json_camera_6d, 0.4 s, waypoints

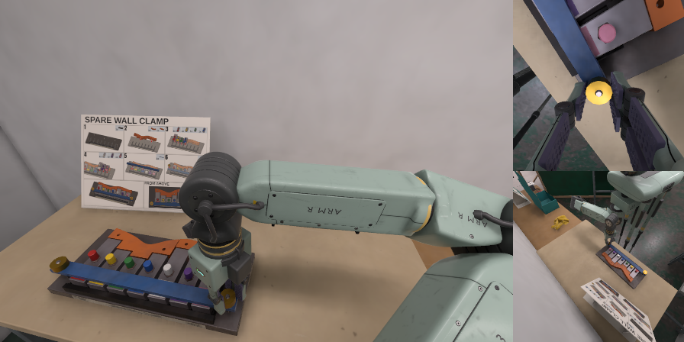R -53 229 394, 0 85 52, 62 -41 67, 28. Base. Camera 482, 0 -84 -54
{"arm": {"position": [-0.053, 0.229, 0.394], "rotation": [-0.783, -0.327, 0.530, 0.623, -0.407, 0.668], "gripper": 0.028}, "base": [0.000, 0.000, 0.000]}

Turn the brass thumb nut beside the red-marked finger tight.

{"arm": {"position": [-0.054, 0.228, 0.395], "rotation": [-0.731, -0.364, 0.577, 0.682, -0.385, 0.621], "gripper": 0.000}, "base": [0.000, 0.000, 0.000]}
